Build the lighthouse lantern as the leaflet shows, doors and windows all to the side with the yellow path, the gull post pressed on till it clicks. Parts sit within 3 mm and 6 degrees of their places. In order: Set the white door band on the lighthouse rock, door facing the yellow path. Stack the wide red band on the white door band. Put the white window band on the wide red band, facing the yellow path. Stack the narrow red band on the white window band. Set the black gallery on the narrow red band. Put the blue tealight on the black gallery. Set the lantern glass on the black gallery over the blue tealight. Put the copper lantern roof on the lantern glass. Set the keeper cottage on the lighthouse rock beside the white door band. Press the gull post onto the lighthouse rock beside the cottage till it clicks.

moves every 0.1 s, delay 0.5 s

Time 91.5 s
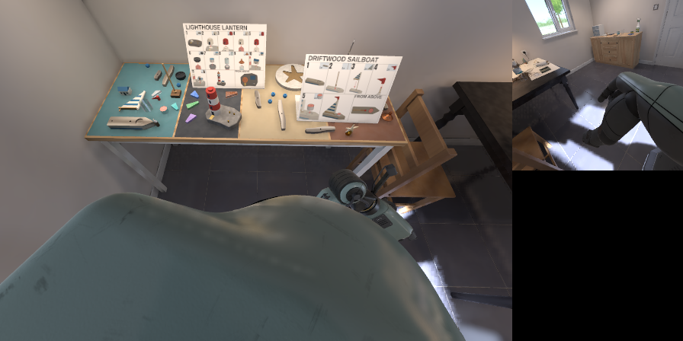C563 R612650282565571527538500407052t520508649i519605650m508553590r487548580e511664245 E533563

hold
B499500502
B498500506
B495500513
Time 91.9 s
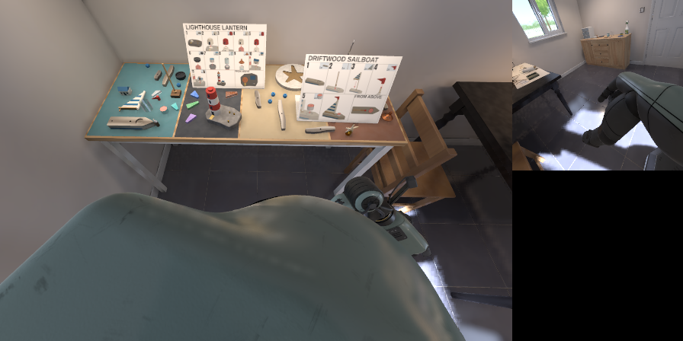C563 R618650274567571521530501405052t520508649i519605650m508553590r487548580e513663247 E533563

R500500500 B493500521
B490500528
B488500534
R499500500 B486499540
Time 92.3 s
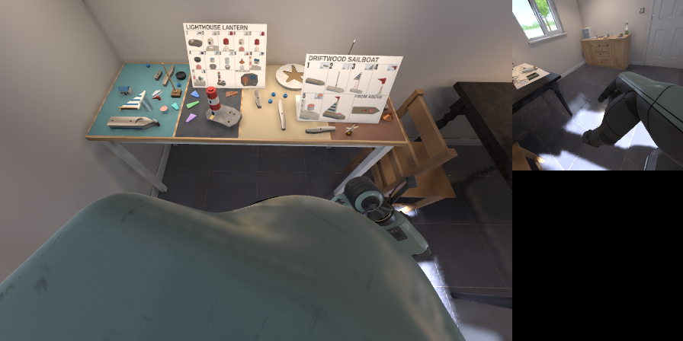C563 R618650274567571521530500404052t520508649i519605650m508553590r487548580e513663247 E533563

B484499546
B482499549
B481499553
R500500500 B479499558
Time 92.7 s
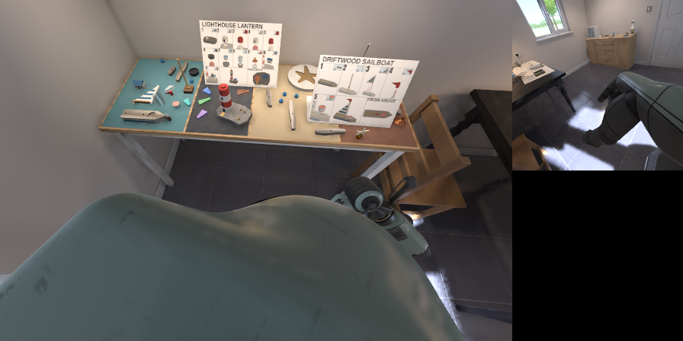C563 R618650274567571521530500404052t520508649i519605650m508553590r487548580e514663247 E533563

R500500501 B478499561
B477499564
B477498566
B476498567
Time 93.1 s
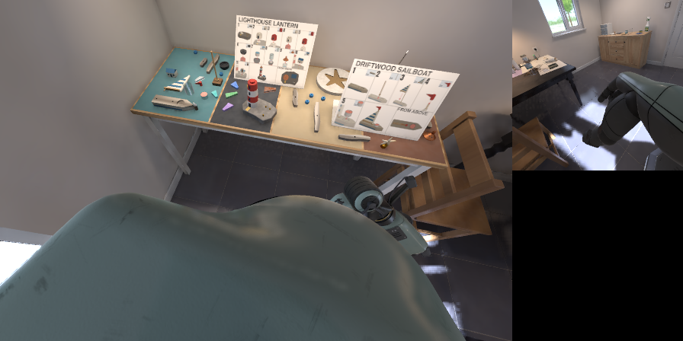C563 R617650274567571521530500404052t520508649i519605650m508553590r487548580e514663247 E533563

B476498565
B476498565
B477498564
B478498562
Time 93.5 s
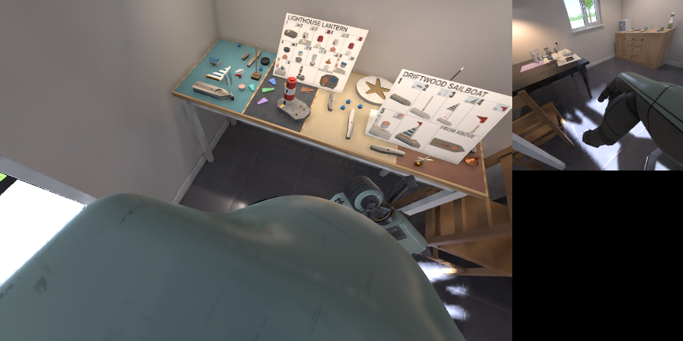C563 R617650274567571521529500404052t520508649i519605650m508553590r487548580e514663247 E533563

B479498559
B480499556
B481499552
B482499549
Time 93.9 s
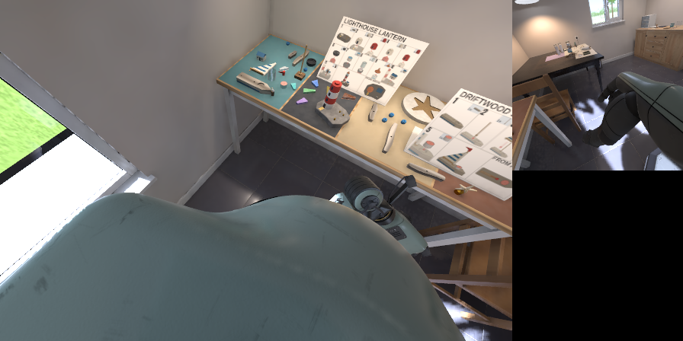C563 R617650274567571521529500404052t520508649i519605650m508553590r487548580e514663248 E533563

B484499544
B487499537
R501500500 B489499532
B491499526
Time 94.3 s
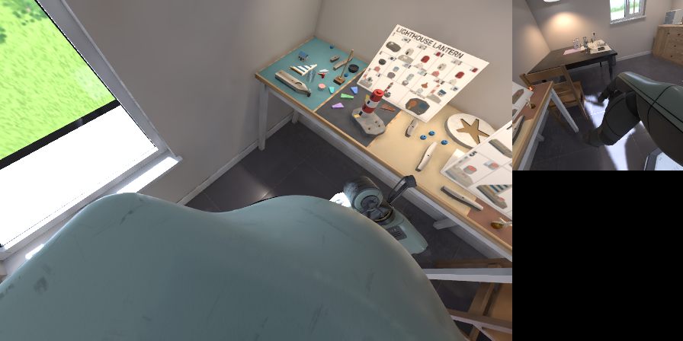C563 R618650274567571521529500404052t520508649i519605650m508553590r487548580e514663247 E533563

B494499519
R500500499 B496499512
hold
B502499502
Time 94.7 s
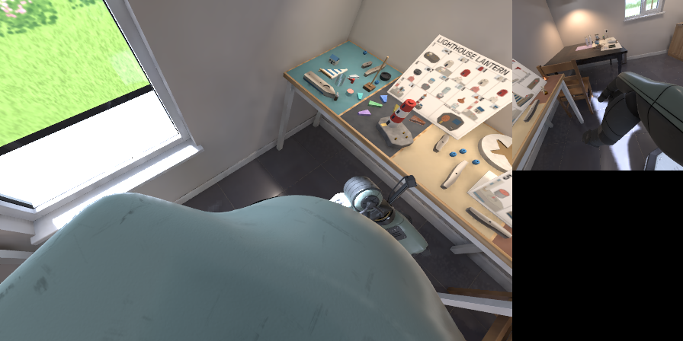C563 R618650274567571521529500404052t520508649i519605650m508553590r487548580e514663247 E533563

B507499503
B512499505
B516500508
B521500511
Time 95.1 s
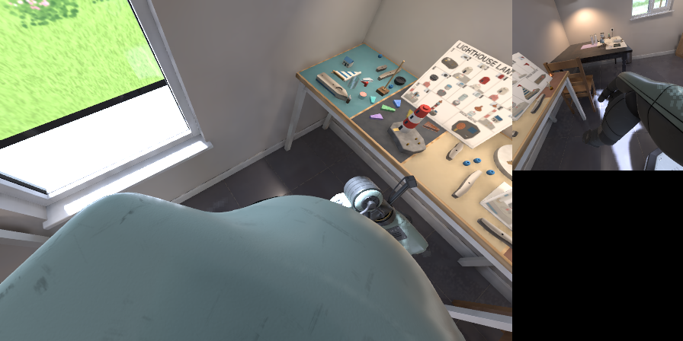C563 R618650274567571521530500404052t520508649i519605650m508553590r487548580e513663247 E533563

B526500512
B531500514
B535500516
B538501517
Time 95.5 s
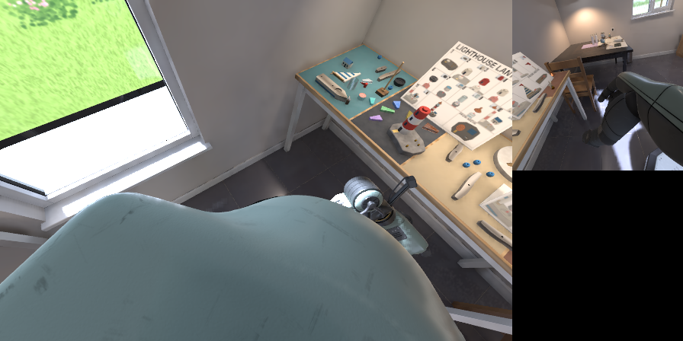C563 R618650274567571521530500404052t520508649i519605650m508553590r487548580e513664246 E533563

B542501519
B546501518
B550501518
B553501520
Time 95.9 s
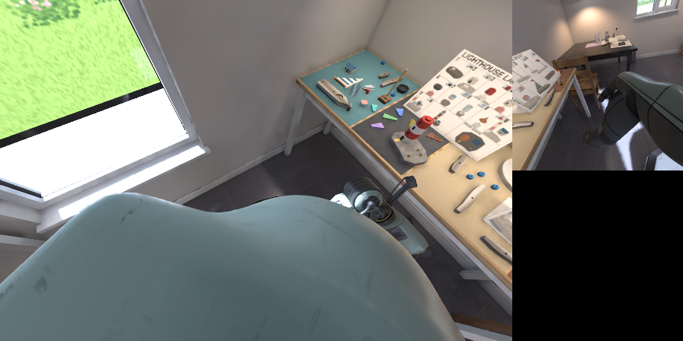C563 R618650274567571521530500404052t520508649i519605650m508553590r487548580e512664245 E533563

B556502521
B558502521
B560502519
B562502519
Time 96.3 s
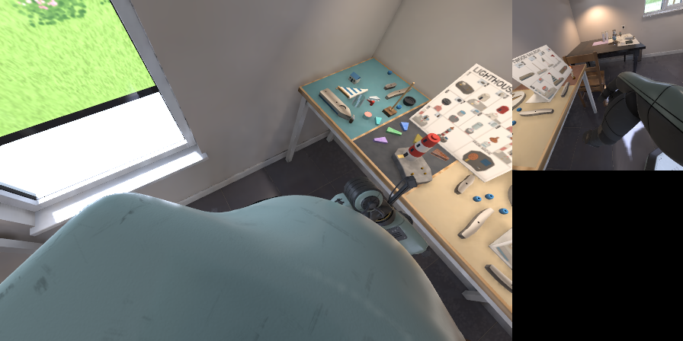C563 R618650274567571521530500404052t520508649i519605650m508553590r487548580e512664245 E533563

B563502519
B564502519
R500500500 B565502519
B566502518
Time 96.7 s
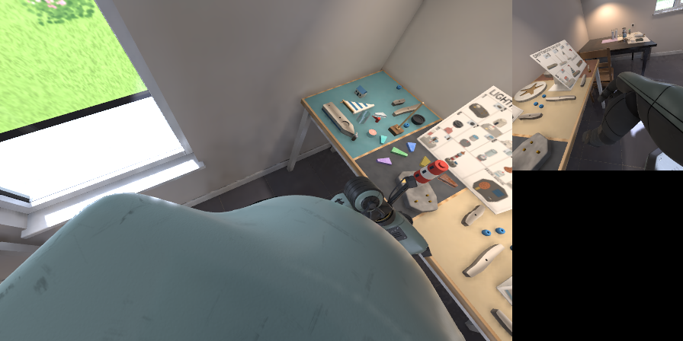C563 R618650274567571521530500404052t520508649i519605650m508553590r487548580e511664244 E533563

B565502518
B564502518
B564502518
B563501517
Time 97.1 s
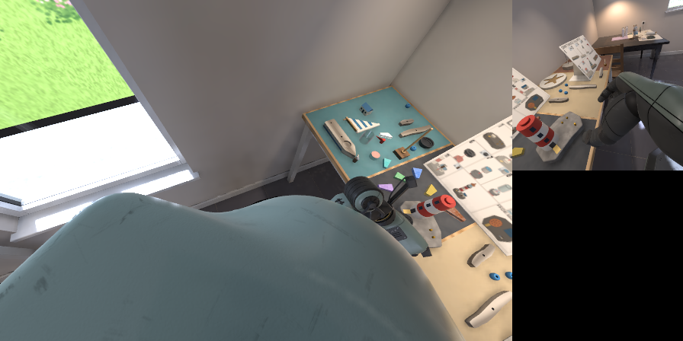C563 R618650274567571521530500404052t520508649i519605650m508553590r487548580e511664244 E533563

B561501516
B559501518
B557501518
B554501516
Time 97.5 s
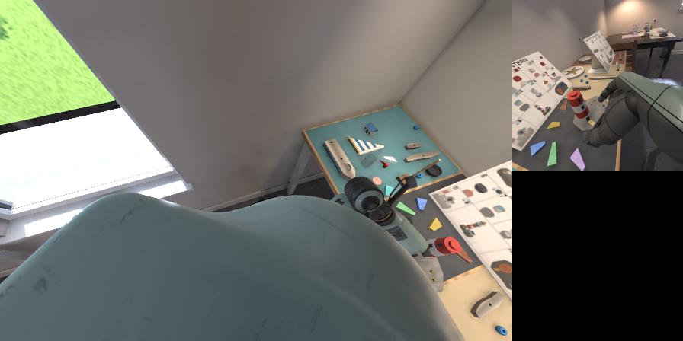C563 R618650274567571521530500404052t520508649i519605650m508553590r487548580e511664244 E533563

B551501515
B548501514
B545501513
B540501512
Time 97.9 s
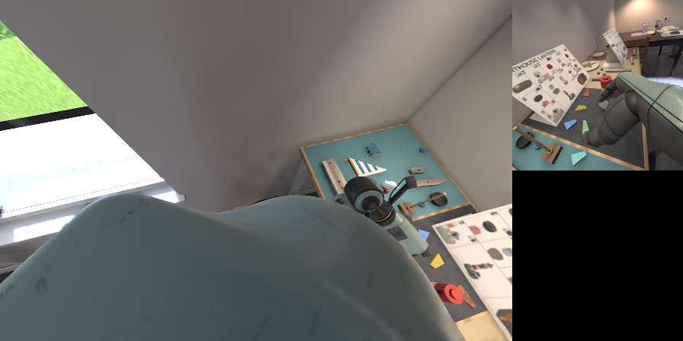C563 R618650274567571521530500404052t520508649i519605650m508553590r487548580e513663247 E533563

B537501510
B533501509
B528501507
B523501506
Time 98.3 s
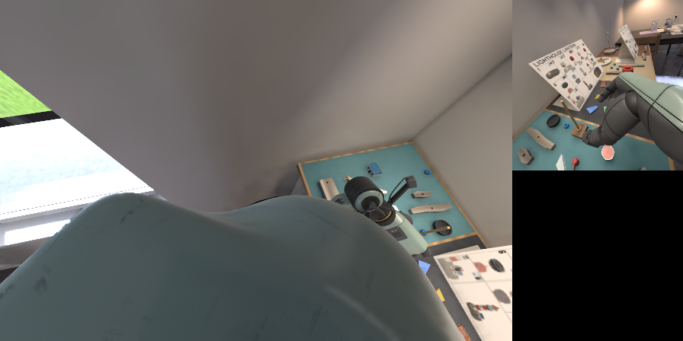C563 R618650274567571521529500404052t520508649i519605650m508553590r487548580e512663244 E533563

B519500504
B514500503
B509500504
B504500504
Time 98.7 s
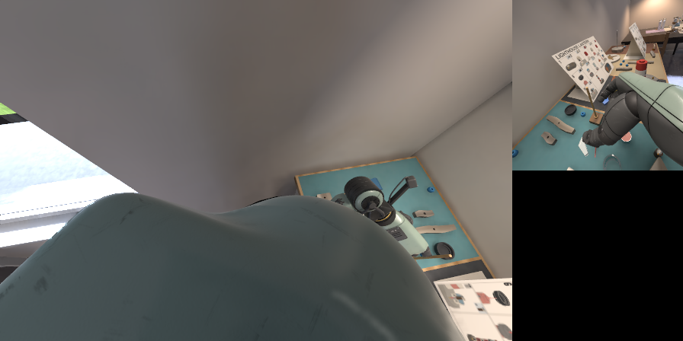C563 R618650274567571521529500404052t520508649i519605650m508553590r487548580e512663245 E533563

hold
hold
hold
hold
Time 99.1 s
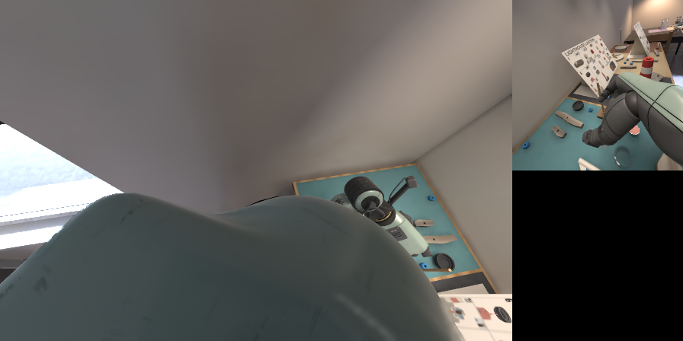C563 R618650274567571521529500404052t520508649i519605650m508553590r487548580e513663246 E533563

hold
hold
hold
E497500
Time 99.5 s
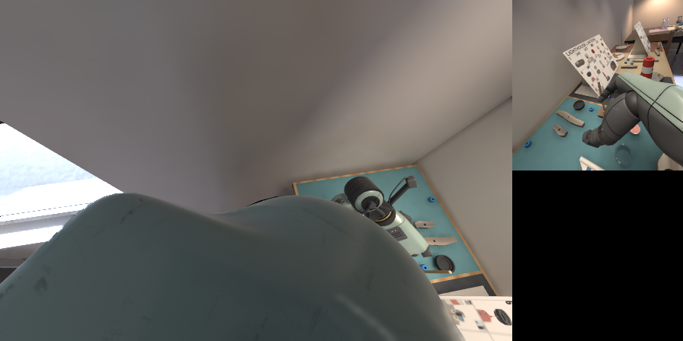C563 R618650274567571521530500404052t520508649i519605650m508553590r487548580e513664247 E533563

E482500
E456500
E424500
E393500
E369500
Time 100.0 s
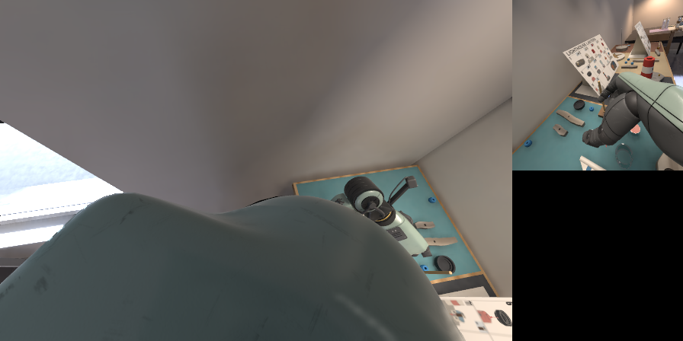C563 R618650274567571521530500404052t520508649i519605650m508553590r487548580e513664247 E533563

E353500
E346500
E349500
E361500
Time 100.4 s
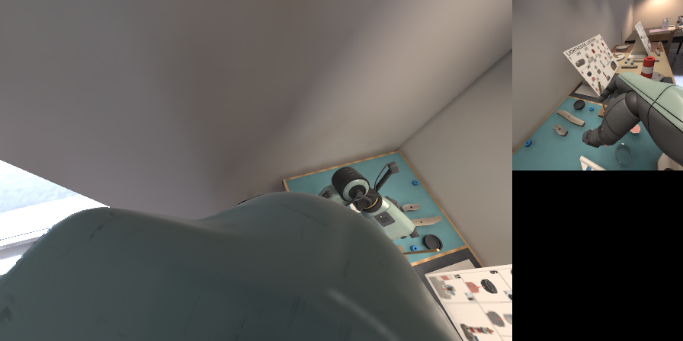C563 R606650298561571535549500413052t520508649i519605650m508553590r487548580e510664249 E521563

E383500
E412500
E446500
hold
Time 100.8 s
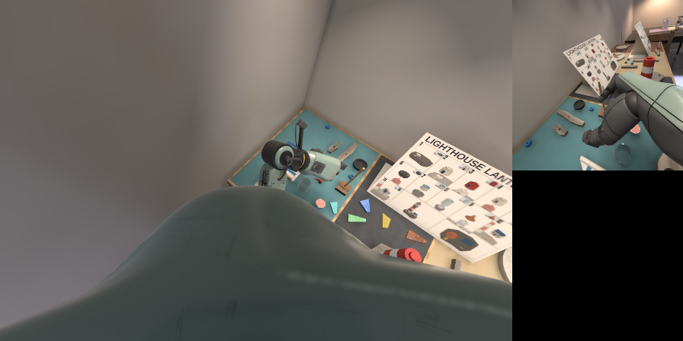C563 R546650347528571565592500460052t520508649i519605650m508553590r487548580e498664251 E484563

hold
hold
hold
hold
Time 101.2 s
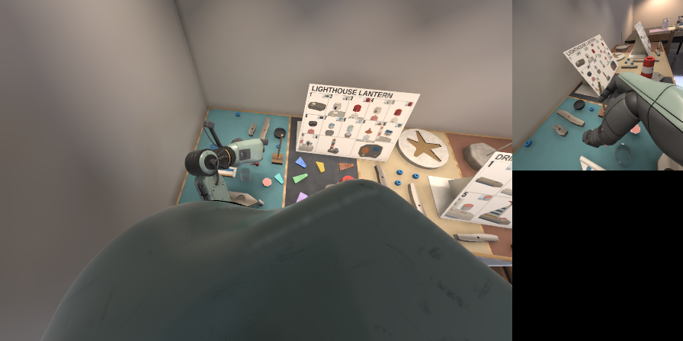C563 R490650355496571570600500505052t520508649i519605650m508553590r487548580e490664247 E457563

hold
R499504509499503500500
R498510520498507500500
R498516532497512500500
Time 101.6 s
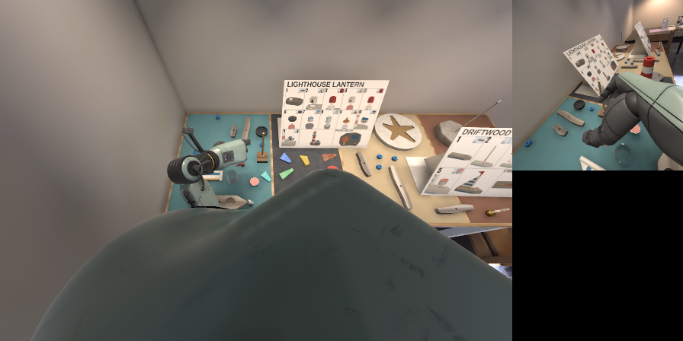C563 R479650354490571570599500514052t520508649i519605650m508553590r487548580e489664246 E452563

R498521540496515500500
R502522542496515500500
R506521541496515500500
R512520538495516501500
R519521535494516501500
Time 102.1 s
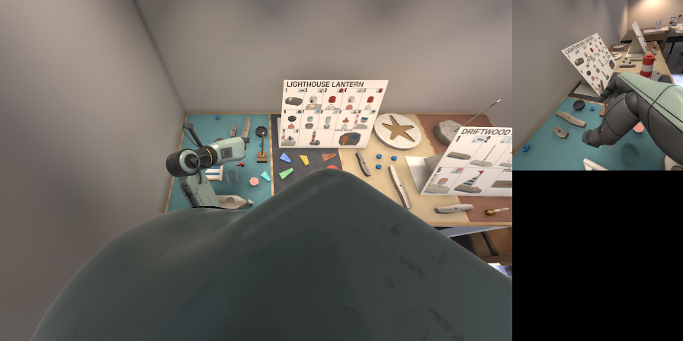C563 R478653360495572569600500507052t520508649i519605650m508553590r487548580e486663251 E452563

R524520530494515502500
R527516521495514502500
R525511511495511502500
R517507504497507502500
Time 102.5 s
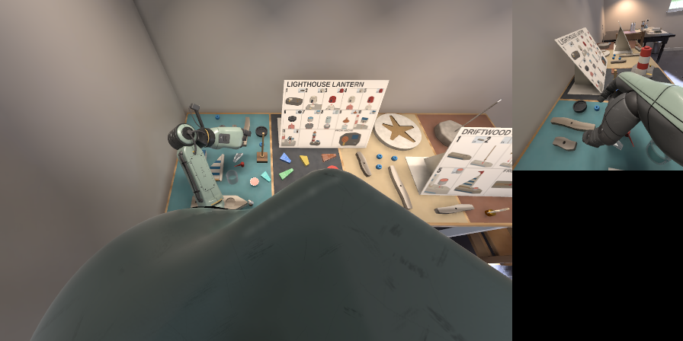C563 R482665380513577562598500479052t520508649i519605650m508553590r487548580e476656275 E452563

R510503502498504501500
R505501501499502500500
R502501500500501500500
R501501500500501500500
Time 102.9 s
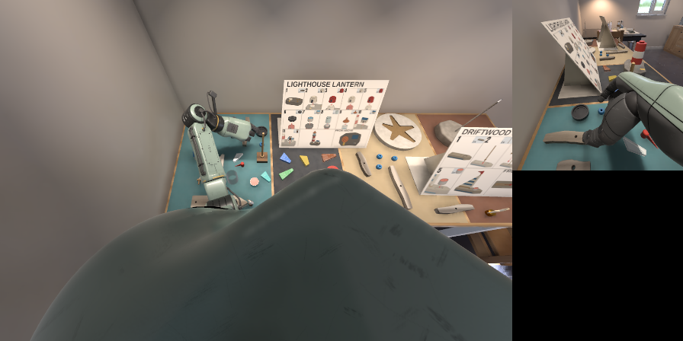C563 R492672389523582553592500461052t520508649i519605650m508553590r487548580e475651287 E452563

hold
hold
hold
R508500505500497500500t500501500i500499500
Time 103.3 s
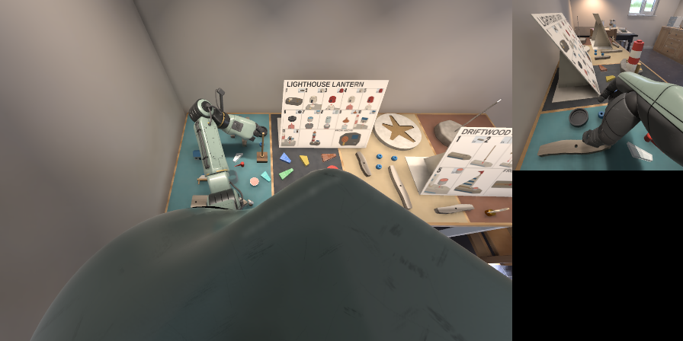C563 R496673390525584549589500455052t520508649i519605650m508553590r487548580e476648292 E452563

R516501512500493500500t500502500i500498500
R522505518499490501500t500503500i500497500
R522510521499489501500t500507500i501494500m500500498r500500498
R516517517500492500500t500502500i500498500m501500500r500501500
R508523511501495500500t500504500i500495500m500500499r500500499
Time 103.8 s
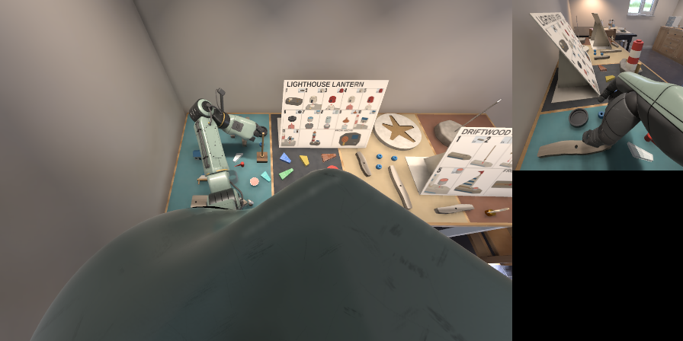C563 R496674390525584549589500455052t520508649i519605650m508553590r487548580e476648292 E452563

R503527506t500498500i500501500m500500501r500500501
R501526503t500501500i500498500
R500522502t500504500i500496500
R500515502t500505500i500495500
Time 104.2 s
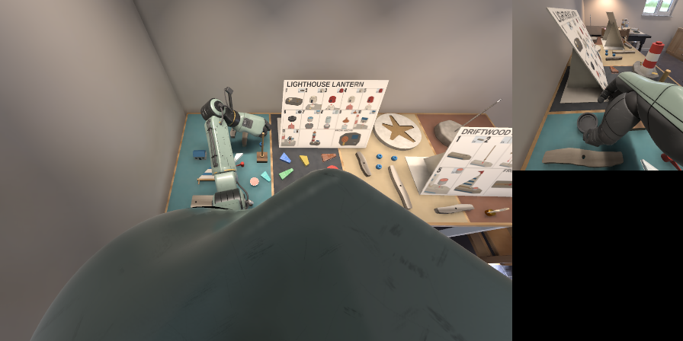C563 R504676397518584551594500467047t520511649i519601650m508553589r487548580e481649293 E452563

R500508501t500505500i500495500
Rt500504500i500495500
Rt500499500i500495500
Rt500502500i500497500
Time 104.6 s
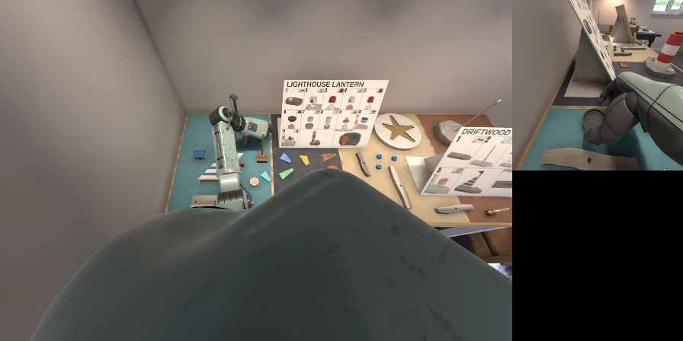C563 R507687401516584552596500471044t520513649i519599650m508553589r487548580e483649292 E452563

Rt500508499i501493499m500500497r500500497
Rt501514498i502490498m500500496r500500496
Rt501514498i501489498
Rt501514498i501487498m500500496r500500496
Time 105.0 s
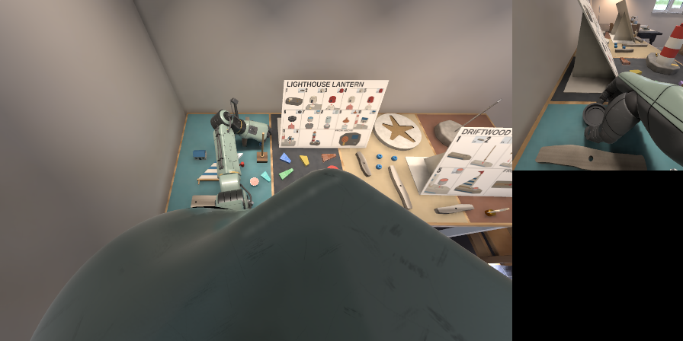C563 R507691402516584552596500471037t520517649i519594650m508553589r487548580e483649292 E452563

R499498500i501487499m500500496
R498489501500499500500m500500496r500500497
R495478503500498500500m500500496r500501497
R487467509501494499500
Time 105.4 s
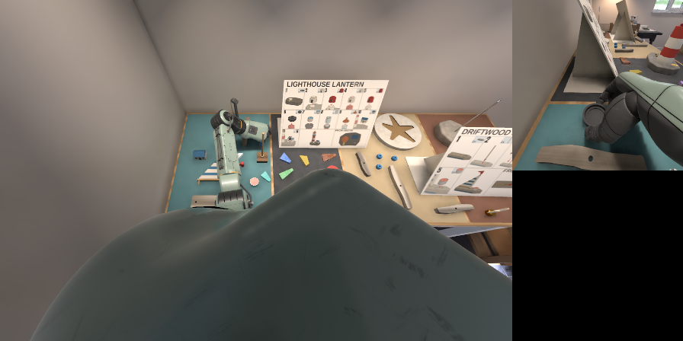C563 R507691401515584552596500471035t520518649i520592650m508553587r487548577e482649292 E452563

R478460513502489499500m500500496r500501497
R470458513503485500500
R465458510504482500500m500501497r500501497
R463457500504482500500
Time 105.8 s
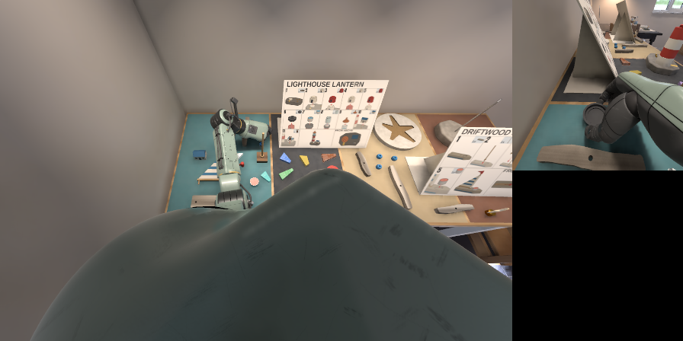C563 R506689402515584552596500472034t520519648i519592650m508553582r487549573e482649292 E452563

R464457491502482500500
R466457486501482500500r500501499
R466457484500482500500
R466456484499482500500
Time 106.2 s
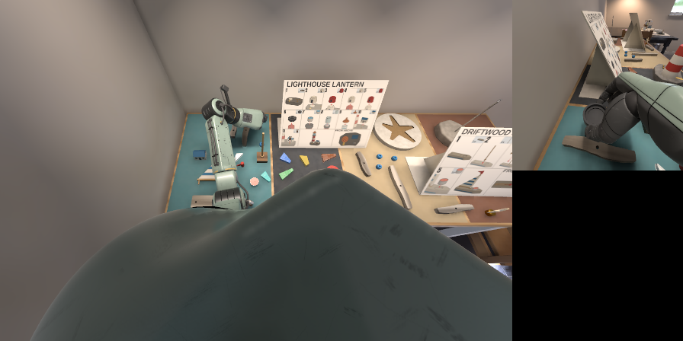C563 R497673406507583556599500487034t520519648i519592650m508553578r487550570e480648293 E452563

R465457486498482500500
R468461488497484499500
R473467490496486499500
R481476493497490499500
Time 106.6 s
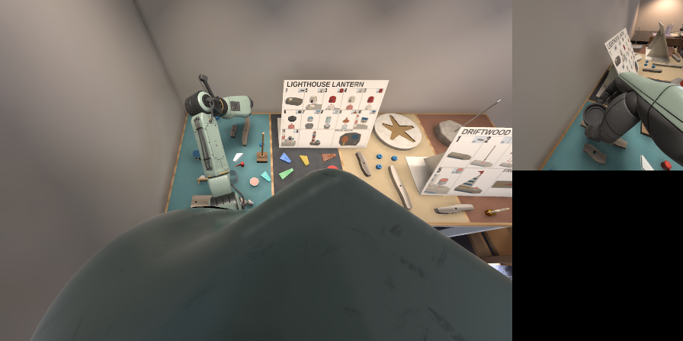C563 R480653404491581559599500515035t520519648i519592650m508554576r487551568e477650290 E452563

R488485495498494499500
R494493498499497500500
hold
hold
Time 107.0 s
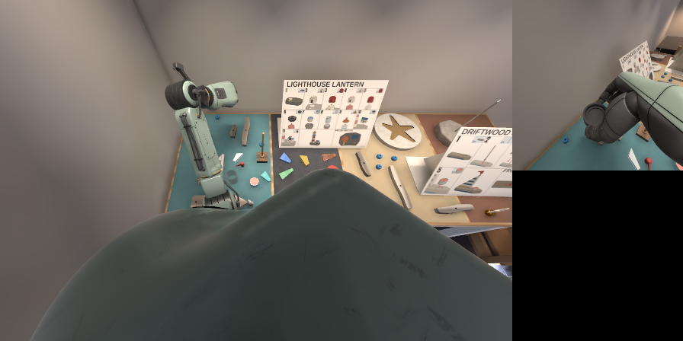C563 R465635397478582552592500540035t520519648i519592650m508554576r487551567e473648292 E452563

hold
hold
B498500499
B493500497
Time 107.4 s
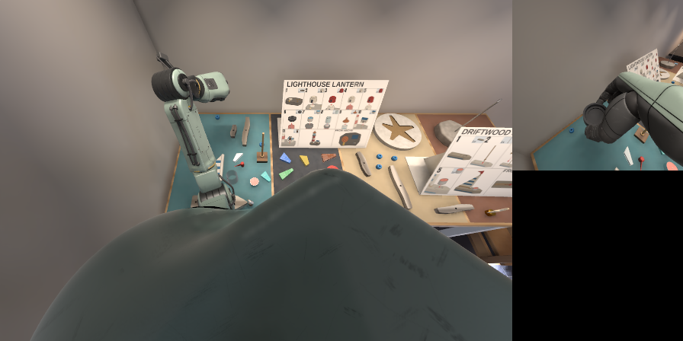C563 R458627394473584547587500550035t520519648i519592650m508554576r487551567e470645295 E452563

B486500493
B479500490
B472500487
B465501483
Rt500512499i502486498 B459501480
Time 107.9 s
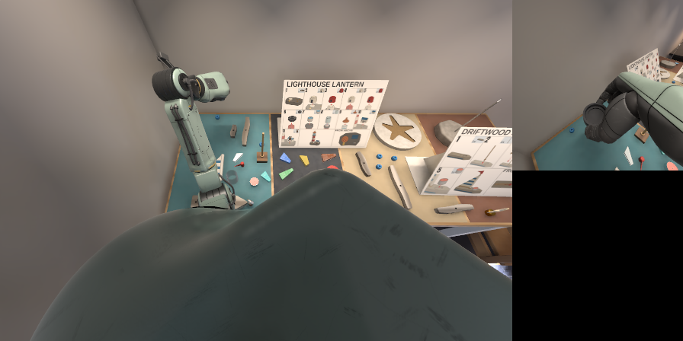C563 R459628394473584547587500550035t520519648i519592650m508554576r487551567e471645294 E452563

B454501479
B449501478
R501499499 B445501475
B442501473
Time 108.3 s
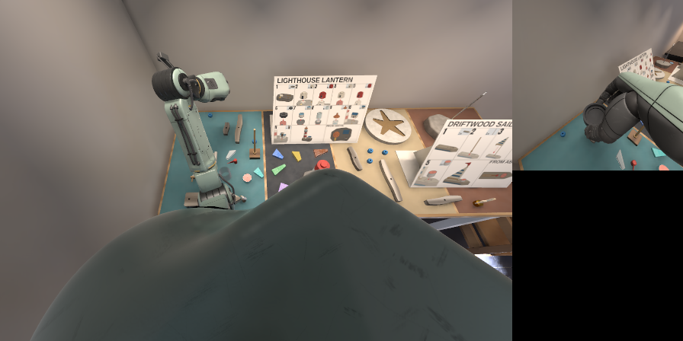C563 R459628394473584547587500550035t520519648i519592650m508554576r487551567e470645295 E452563

B440502471
B438502471
B438502472
B438502472
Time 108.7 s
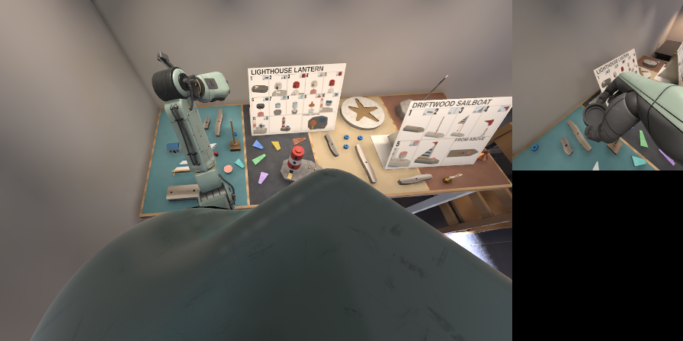C563 R459628394473584547587500550035t520519649i520592650m508554576r487551567e471645295 E452563

B439502472
B441501474
B445501475
B448501475
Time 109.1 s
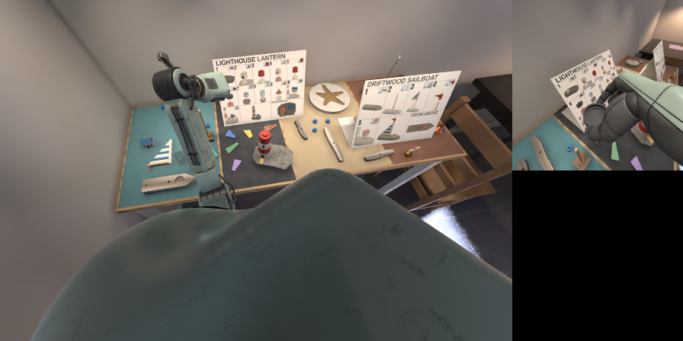C563 R459628394473584547587500550035t520519649i520592650m508554576r487551567e470645295 E452563

B453501477
B457501480
B463501483
R498501500 B470501486
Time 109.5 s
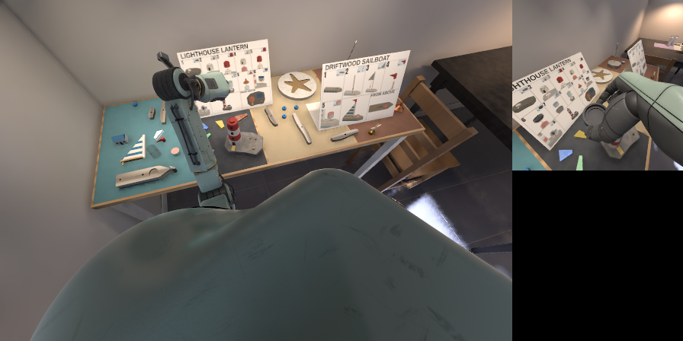C563 R458627395473584547587500550035t519519649i520592650m508554576r487551567e470645295 E452563

B477501490
B483500493
B490500496
hold
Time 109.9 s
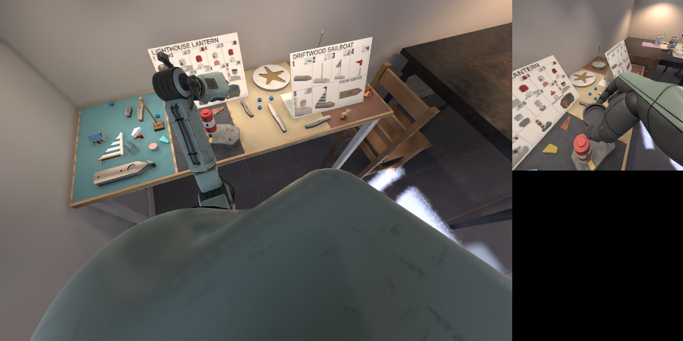C563 R458627395473584547587500550035t519519649i520592650m508554576r487551567e472645294 E452563

hold
hold
hold
R501499499
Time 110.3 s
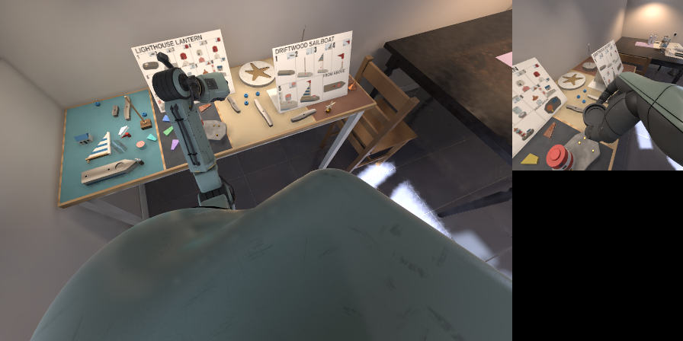C563 R458627394473584547587500550035t519519649i520592650m508554576r487551567e470645295 E452563

hold
hold
hold
R495506503501496500500
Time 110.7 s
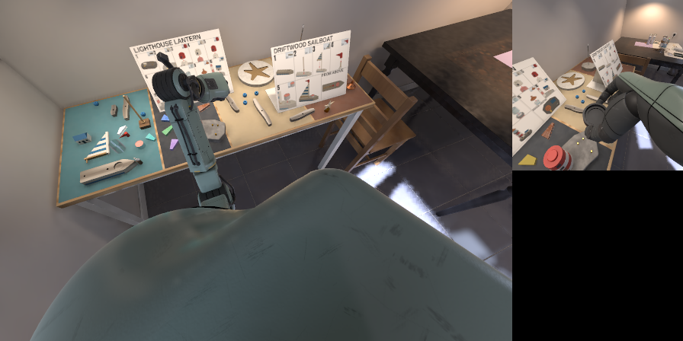C563 R458628394473584547587500550035t519519649i520592650m508554576r487551567e471645295 E452563

R490513507501492501500
R485520511501487502500
R480524514501483501500
R480523514500484500500
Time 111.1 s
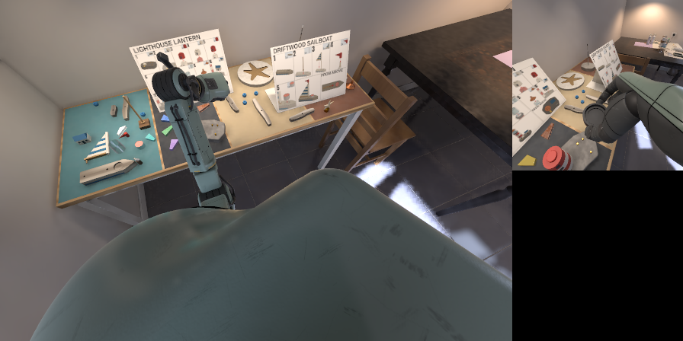C563 R458627394473584547587500550035t519519649i520592650m508554576r487551567e470645295 E452563

R484518512500487500500t501514498i501487498
R489512508500491500500
R493507504500494500500
R496504502500497500500
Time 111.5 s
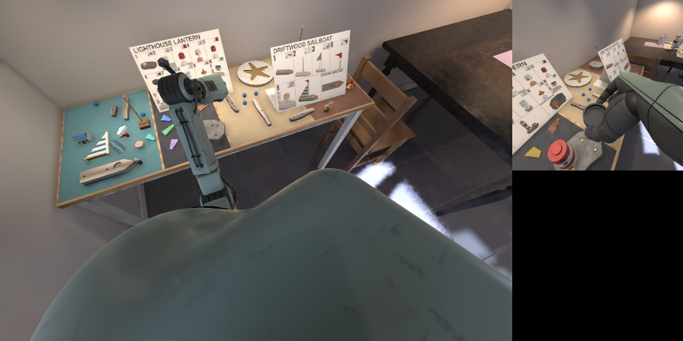C563 R454633397467583544580500559035t519519649i520592650m508554576r487551567e472647293 E452563

R498502501500499500500
R499501501
hold
hold
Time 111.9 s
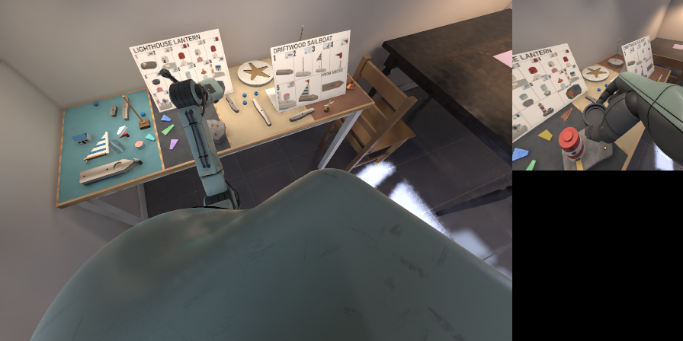C563 R446641402459584536567500574035t520519649i519592650m508554576r487551567e474648292 E452563

hold
hold
R488500500500499500500
R476500500
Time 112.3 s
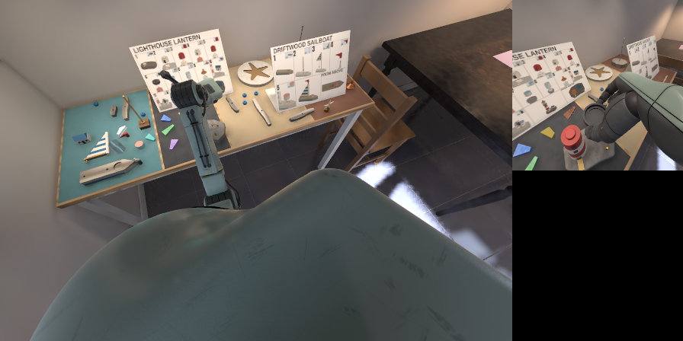C563 R445642403458584535565500576035t520519649i519592650m508554576r487551567e474648292 E452563

R467502500499500499500
R465504500
R475506500
R488509500
R496509500
